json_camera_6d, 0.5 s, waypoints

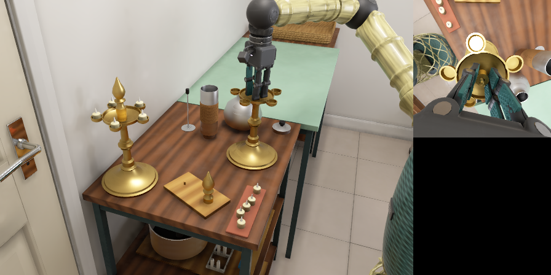R 151 -141 1139, 0 84 54, -47 -47 75, 23. Camera 727, 0 -85 -53
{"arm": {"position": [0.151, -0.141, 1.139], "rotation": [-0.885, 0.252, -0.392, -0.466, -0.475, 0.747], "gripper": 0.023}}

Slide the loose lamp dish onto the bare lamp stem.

{"arm": {"position": [0.151, -0.141, 1.140], "rotation": [-0.885, 0.253, -0.392, -0.466, -0.475, 0.747], "gripper": 0.044}}
